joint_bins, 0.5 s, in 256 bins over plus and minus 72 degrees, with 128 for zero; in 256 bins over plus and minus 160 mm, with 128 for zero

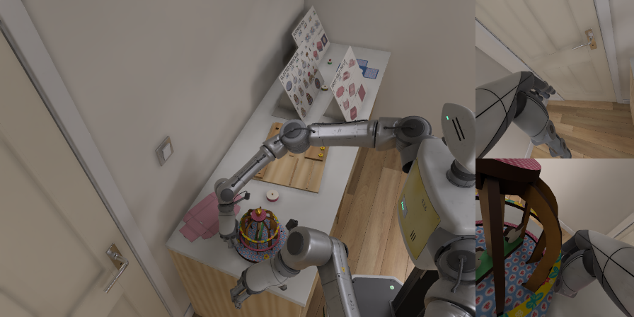R joints 73 31 -90 55 134 -53 -68, 690 -104 41, -15 0 -99, 5 100 0, 15, tips 16 34 134, 26 66 136, 6 64 135, -12 47 61. L joints 70 72 -50 137 65 -101 92, 569 250 414, 0 0 -100, -96 -29 0, 104, tips 9 10 133, 25 -112 135, 6 -113 135, -11 -113 131. Torso joints 803. Base. Camera 531 625 1310, 11 -68 -73, -99 -8 -7

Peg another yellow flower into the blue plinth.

128 128 128 128 128 128 128 56 128 122 129 128 134 129 128 133 128 128 128 129 128 128 128 128 128 128 128 255 128 128 128 128 128 128 128 128 128 128 128 128 128 128 128 128
